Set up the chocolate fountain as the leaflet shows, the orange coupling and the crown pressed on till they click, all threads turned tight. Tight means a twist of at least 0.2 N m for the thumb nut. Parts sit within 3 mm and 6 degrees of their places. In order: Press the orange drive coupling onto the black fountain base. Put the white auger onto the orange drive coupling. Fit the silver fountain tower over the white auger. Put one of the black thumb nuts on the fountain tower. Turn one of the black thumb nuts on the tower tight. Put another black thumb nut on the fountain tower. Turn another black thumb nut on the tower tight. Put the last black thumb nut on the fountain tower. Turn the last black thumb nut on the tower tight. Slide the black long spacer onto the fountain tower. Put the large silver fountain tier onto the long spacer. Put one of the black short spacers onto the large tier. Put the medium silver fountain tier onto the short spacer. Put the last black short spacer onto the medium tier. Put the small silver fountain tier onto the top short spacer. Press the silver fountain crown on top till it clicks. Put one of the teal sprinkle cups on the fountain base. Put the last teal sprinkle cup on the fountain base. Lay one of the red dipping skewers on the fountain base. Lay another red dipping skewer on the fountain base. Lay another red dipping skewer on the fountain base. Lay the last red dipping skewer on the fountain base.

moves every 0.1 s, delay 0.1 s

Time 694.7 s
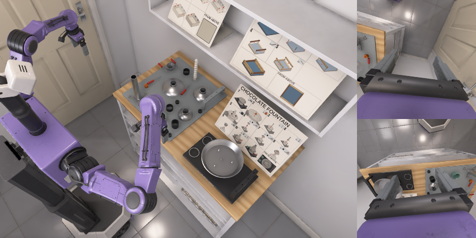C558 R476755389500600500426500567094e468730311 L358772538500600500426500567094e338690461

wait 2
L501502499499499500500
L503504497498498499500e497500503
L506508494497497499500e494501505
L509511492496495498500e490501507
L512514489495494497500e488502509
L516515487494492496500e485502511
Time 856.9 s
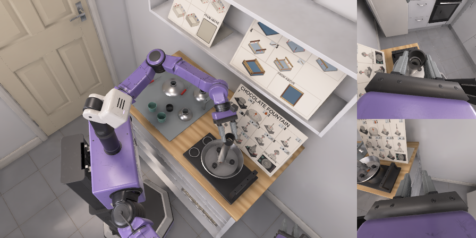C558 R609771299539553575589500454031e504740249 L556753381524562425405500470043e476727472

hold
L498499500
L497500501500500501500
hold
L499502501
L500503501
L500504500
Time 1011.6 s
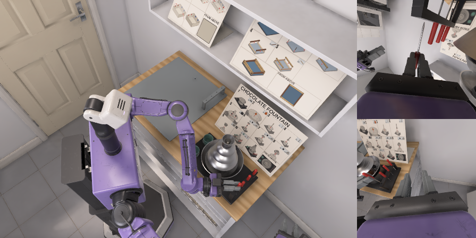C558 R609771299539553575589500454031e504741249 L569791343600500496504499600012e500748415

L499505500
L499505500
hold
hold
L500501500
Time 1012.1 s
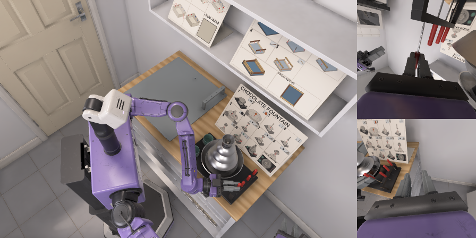C558 R608771299539553575589500454031e504741249 L569792343600498496504499600012e500749415

L500498500
L500494500
L500491500
hold
hold
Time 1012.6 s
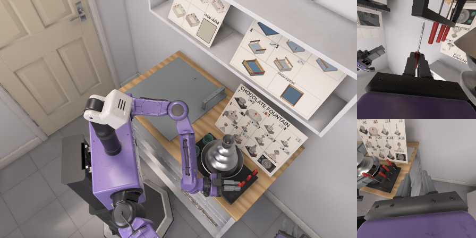C558 R609771299539553575589500454031e504741249 L569790343600500496504499600012e500747416

hold
hold
hold
hold
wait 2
L499500501499500500500
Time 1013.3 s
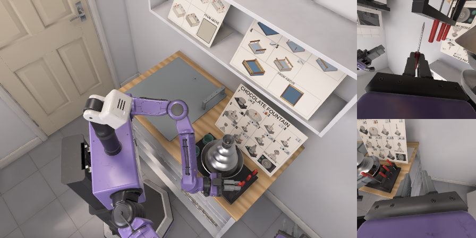C558 R609771299539553575589500454031e504741249 L569790343600500496504499600012e500747416

L499504501e500505502
Re500500500 L499507501e500508500
L500509500
L500507500
L499507500
L500505500
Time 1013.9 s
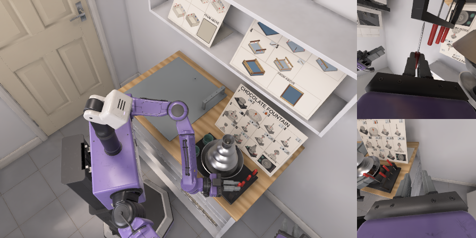C558 R609771299539553575589500454031e504741249 L569792343600500496504500600012e500749416

L500504500
L500502500
hold
hold
L500512500
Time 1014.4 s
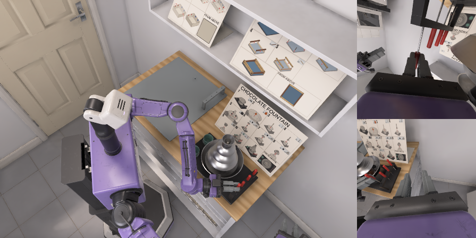C558 R609771299539553575589500454031e504741249 L569794343600500496504500600012e500750415

L500524500
L500533500e499528495
L500533500e498532499
L500527501e498528501
L499519501e498518499
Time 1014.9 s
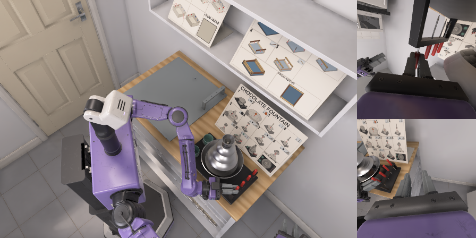C558 R609771299539553575589500454031e504741249 L569804342600500496504500600012e500757414

L499511501
hold
hold
hold
L500501500500500500512
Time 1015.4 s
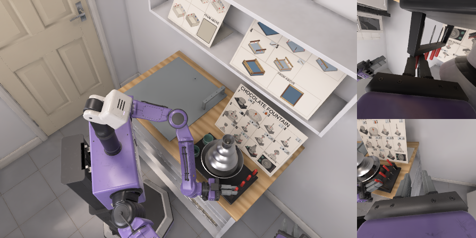C558 R609771299539553575589500454031e504741249 L569807343600500496504500600012e499762414

hold
hold
hold
L492496501
L478489502
L463478498500500504500
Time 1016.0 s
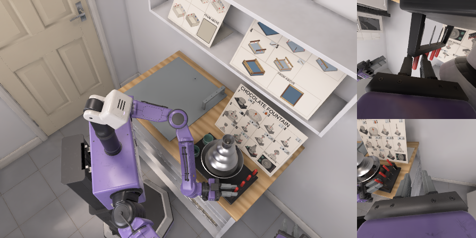C558 R609771299539553575589500454031e504741249 L569807343600500496504500600024e499762414

L452467492501500512500e504467509
Re501501500 L448460485501500520540e502466510
L449458481502500524540e500468507
L458463482501500523540e499474502
L469473486501500517516e499484499
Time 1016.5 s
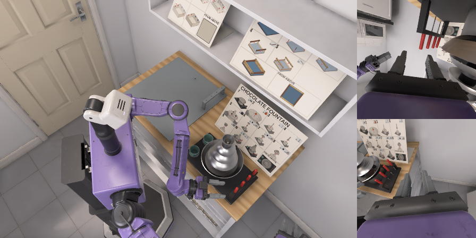C558 R609771299539553575589500454031e504741249 L551795339598518496504500600064e500749417

L482483491501500511500
hold
hold
L499499500
hold
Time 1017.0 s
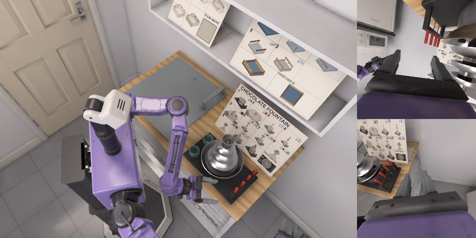C558 R609771299539553575589500454031e504741249 L543788335594534496505500600080e500745417

hold
hold
hold
hold
hold
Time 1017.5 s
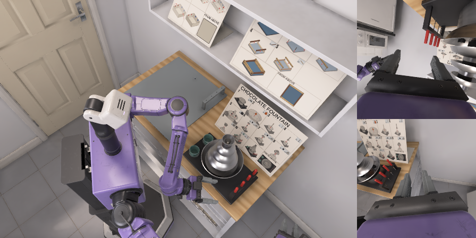C558 R609771299539553575589500454031e504741249 L542788335594534496505500600080e500745417

hold
hold
hold
hold
hold
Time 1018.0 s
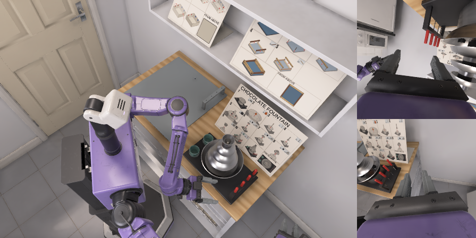C558 R609771299539553575589500454031e504741249 L542788335594534496505500600080e500745417

done
